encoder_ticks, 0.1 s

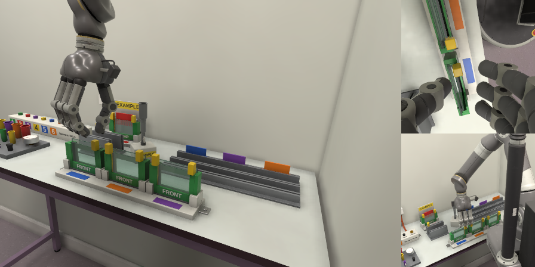R joints -5 24 32 124 -26 49 -149, 393 234 158, -12 -1 -99, -99 -3 12, 32, tips 0 -34 180, 30 21 178, 0 21 178, -30 22 178. Torso joints 820. Camera 120 -325 328, 76 57 -30, 62 -78 7
1992,2325,2408,3455,1750,2603,350,32,0,-34,180,30,21,178,0,21,178,-30,22,178,820

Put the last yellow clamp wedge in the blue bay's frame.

1944,2343,2364,3407,1797,2604,556,23,0,-24,176,30,21,178,0,21,178,-30,22,178,820
